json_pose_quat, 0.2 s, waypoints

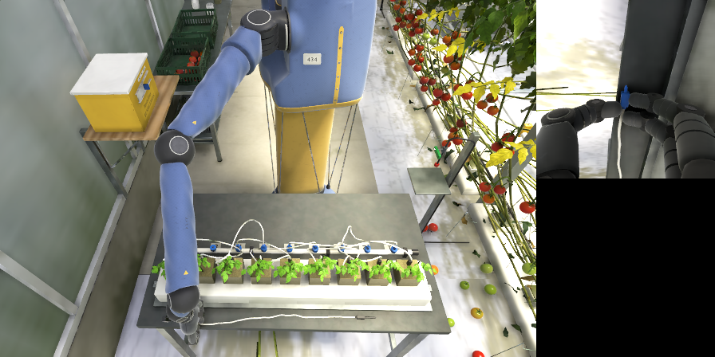R 857 -599 782, -13 1 -99, -99 7 13, 4, tips 0 -17 157, 15 13 160, -15 6 160. Base. Camera 1276 -342 2056, -64 5 -77, 13 99 -4
{"arm": {"position": [0.857, -0.599, 0.782], "rotation": [0.045, 0.680, -0.730, -0.049], "gripper": 0.004, "thumb": [0.000, -0.017, 0.157], "index": [0.015, 0.013, 0.160], "middle": [-0.015, 0.006, 0.160]}, "base": [0.000, 0.000, 0.000]}

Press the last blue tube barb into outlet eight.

{"arm": {"position": [0.855, -0.599, 0.781], "rotation": [0.046, 0.679, -0.731, -0.050], "gripper": 0.000, "thumb": [0.000, -0.011, 0.156], "index": [0.015, 0.007, 0.158], "middle": [-0.015, 0.003, 0.158]}}
